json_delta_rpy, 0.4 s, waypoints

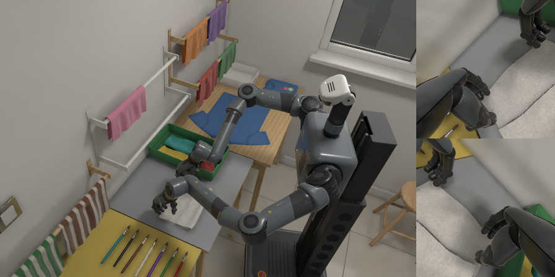R 602 -16 58, -24 3 -97, 96 -15 -24, 36, tips 17 21 124, 26 73 125, 6 73 125, -15 74 121. L 659 158 55, -23 10 -97, -87 42 25, 37, tips 17 -20 123, 26 -73 124, 6 -74 125, -15 -74 121. Base. Camera 465 1039 1346, 4 -73 -68, -99 -12 7

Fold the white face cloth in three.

{"right": {"position": {"x": 30.1, "y": -13.9, "z": -18.7}, "rotation": {"roll": -1.7, "pitch": -10.7, "yaw": 0.2}, "grip": 0.40, "thumb": {"thumb_x": 0.1, "thumb_y": -0.7, "thumb_z": 0.0}, "index": {"index_x": -0.1, "index_y": 0.5, "index_z": 0.0}, "middle": {"middle_x": 0.0, "middle_y": 0.4, "middle_z": 0.0}, "ring": {"ring_x": 0.1, "ring_y": 0.4, "ring_z": 0.0}}, "left": {"position": {"x": 22.0, "y": -10.6, "z": -18.3}, "rotation": {"roll": -4.7, "pitch": -9.6, "yaw": 0.4}, "grip": 0.41, "thumb": {"thumb_x": 0.1, "thumb_y": 0.7, "thumb_z": 0.0}, "index": {"index_x": 0.0, "index_y": -1.8, "index_z": 0.0}, "middle": {"middle_x": 0.0, "middle_y": -0.5, "middle_z": 0.0}, "ring": {"ring_x": 0.1, "ring_y": -0.5, "ring_z": 0.0}}, "base": {"forward": 0.0, "left": 0.1, "turn_left": 0.0}}
